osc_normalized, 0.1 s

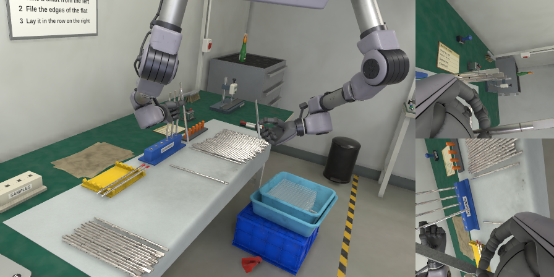R 123 -80 252, 6 97 23, 51 17 -84, 0, tips 16 34 109, 21 52 110, 5 45 62, -12 43 55, -28 40 51. L 349 140 257, 29 -92 26, -87 -14 48, 0, tips 14 -37 108, 21 -53 108, 5 -45 63, -12 -43 55, -28 -40 51. Base. Camera -938 417 646, 89 -27 -38, -24 -96 11

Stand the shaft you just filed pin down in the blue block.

[0.000, 0.000, 0.000, 0.000, 0.000, 0.000, 1.00, 0.000, 0.000, 0.000, 0.000, 0.000, 0.000, 0.000, 0.000, 0.000, 0.000, 0.000, 0.000, 0.000, 0.000, 0.000, 0.071, 0.105, 0.020, -0.016, 0.071, 0.054, 1.00, 0.000, 0.000, 0.000, 0.000, 0.000, 0.000, 0.000, 0.000, 0.000, 0.000, 0.000, 0.000, 0.000, 0.000, 0.000, 0.000, 0.000, 0.000]
